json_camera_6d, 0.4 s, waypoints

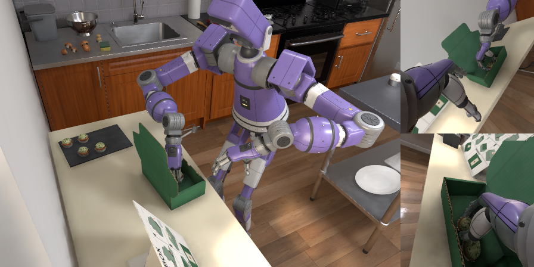R -87 169 1255, 5 76 65, -8 66 -75, 35, tips 14 19 124, 24 68 125, 6 69 126, -10 43 56. L 108 128 1094, -22 78 59, 98 16 15, 96, tips 15 12 123, 21 -104 125, 4 -106 126, -13 -106 122. Base. Camera 1772, 5 -80 -60
{"right": {"position": [-0.087, 0.169, 1.255], "rotation": [0.995, 0.016, -0.097, -0.083, 0.655, -0.751], "gripper": 0.035, "thumb": [0.014, 0.019, 0.124], "index": [0.024, 0.068, 0.125], "middle": [0.006, 0.069, 0.126], "ring": [-0.010, 0.043, 0.056]}, "left": {"position": [0.108, 0.128, 1.094], "rotation": [-0.017, -0.607, 0.795, 0.975, 0.165, 0.146], "gripper": 0.096, "thumb": [0.015, 0.012, 0.123], "index": [0.021, -0.104, 0.125], "middle": [0.004, -0.106, 0.126], "ring": [-0.013, -0.106, 0.122]}, "base": [0.000, 0.000, 0.000]}

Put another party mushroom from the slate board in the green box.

{"right": {"position": [-0.087, 0.171, 1.257], "rotation": [0.995, 0.015, -0.097, -0.083, 0.657, -0.750], "gripper": 0.034, "thumb": [0.013, 0.019, 0.124], "index": [0.024, 0.069, 0.125], "middle": [0.006, 0.070, 0.125], "ring": [-0.010, 0.043, 0.056]}, "left": {"position": [0.107, 0.128, 1.094], "rotation": [-0.017, -0.607, 0.795, 0.976, 0.164, 0.146], "gripper": 0.096, "thumb": [0.015, 0.012, 0.123], "index": [0.021, -0.106, 0.124], "middle": [0.004, -0.106, 0.126], "ring": [-0.013, -0.107, 0.122]}, "base": [0.000, 0.000, 0.000]}
